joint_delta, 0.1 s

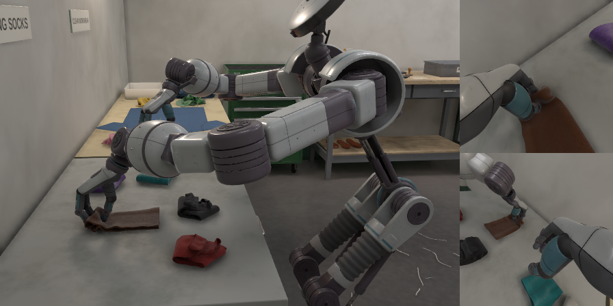R joints 95 58 -58 125 69 -71 41, 647 -136 991, -8 15 -99, 91 43 -1, 39, tips 21 28 153, 30 88 155, 5 88 154. L joints 112 41 -95 98 50 -65 69, 822 125 822, -5 0 -100, -100 0 5, 5, tips 21 -49 151, 30 -74 154, 6 -75 153. Torso joints 392. Base. Camera 586 1332 1394, -12 -95 -30, -99 12 1

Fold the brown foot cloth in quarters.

R499500499499499501500501t500500500i500500500m500499500 L501499497497499503501495t503484494i500514495m500505498 T501
